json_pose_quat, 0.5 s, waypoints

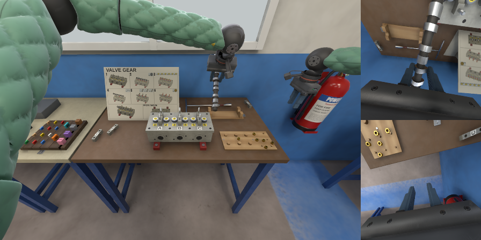R 733 -563 152, 0 0 -100, 100 -1 0, 31. L 783 -174 260, 49 0 -87, 11 99 6, 33. Base. Head 0 39. Camera 149 -6 532, 77 0 -64, 0 -100 0
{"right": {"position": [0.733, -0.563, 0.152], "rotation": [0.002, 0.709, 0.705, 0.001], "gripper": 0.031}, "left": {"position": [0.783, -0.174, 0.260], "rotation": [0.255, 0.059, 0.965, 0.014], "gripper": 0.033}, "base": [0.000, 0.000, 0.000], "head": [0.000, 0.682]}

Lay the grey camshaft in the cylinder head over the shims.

{"left": {"position": [0.766, -0.147, 0.278], "rotation": [0.242, 0.341, 0.904, 0.090], "gripper": 0.023}}
